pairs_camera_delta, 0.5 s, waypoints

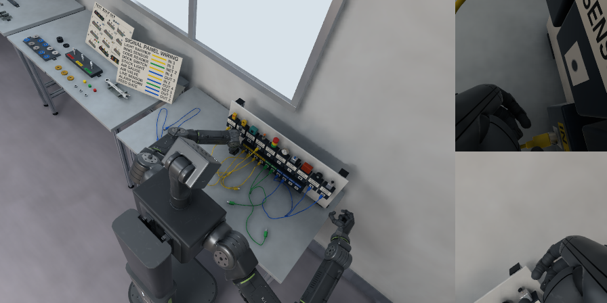R 428 231 1154, -25 -61 75, 97 -11 23, 14, tips 14 21 91, 14 59 92, 5 36 63, -8 34 55, -18 32 50. L 80 -8 1680, 69 37 63, 69 -7 -72, 14, tips 14 -21 91, 14 -58 91, 5 -37 67, -8 -33 55, -18 -33 50. Base. Camera 1390, 13 -60 -79

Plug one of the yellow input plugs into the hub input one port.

R: position x=-1 y=+0 z=-1 rotation rx=-0.1 ry=+0.1 rz=+0.0 grip=+1 thumb thumb_x=+0 thumb_y=+0 thumb_z=+0 index index_x=+0 index_y=+0 index_z=+0 middle middle_x=+0 middle_y=+0 middle_z=+0 ring ring_x=+0 ring_y=+0 ring_z=+0 little little_x=+0 little_y=+0 little_z=-1 | L: position x=-30 y=+11 z=-30 rotation rx=-0.2 ry=+0.1 rz=+0.1 grip=+1 thumb thumb_x=+0 thumb_y=+0 thumb_z=+0 index index_x=-1 index_y=+0 index_z=+0 middle middle_x=+0 middle_y=+0 middle_z=-5 ring ring_x=+0 ring_y=-1 ring_z=-1 little little_x=+0 little_y=+0 little_z=+0 | base forward=+0 left=+0 turn_left=+0.0
